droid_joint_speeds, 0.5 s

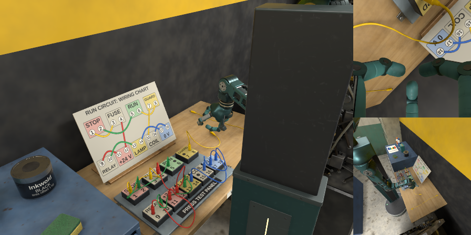R joints -68 3 104 0 -102 -29, 195 401 124, -5 70 -71, -11 70 70, 24, tips 0 -20 137, 17 10 137, -18 10 137. Torso joints 820. Base. Camera -763 -89 757, 73 48 -48, 53 -85 -4

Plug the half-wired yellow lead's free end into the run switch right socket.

[0.26, 0.03, -0.24, 0.52, 0.14, 1.13, 0.84, 0.000, 0.000, 0.000, 0.000, 0.000, 0.000, 0.000, 0.000, 0.000, 0.000, 0.000, 0.000, 0.000]
